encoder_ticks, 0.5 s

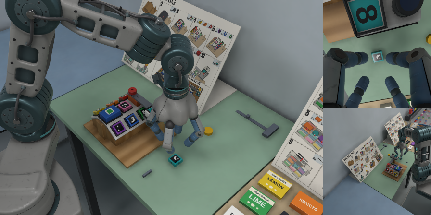R joints -49 90 14 110 0 57 19, 438 -105 93, 0 0 -100, 51 -86 0, 52, tips 0 -35 158, 35 0 157, 0 36 157, -36 0 158. Torso joints 572. Base. Camera 16 -527 747, 49 55 -67, 74 -67 -1
1490,3066,2202,3296,2050,2697,2262,52,0,-35,158,35,0,157,0,36,157,-36,0,158,572,0,0,2048

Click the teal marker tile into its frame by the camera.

1494,3067,2248,3326,2049,2617,2110,52,0,-35,157,36,0,157,0,36,157,-35,0,158,572,0,0,2048
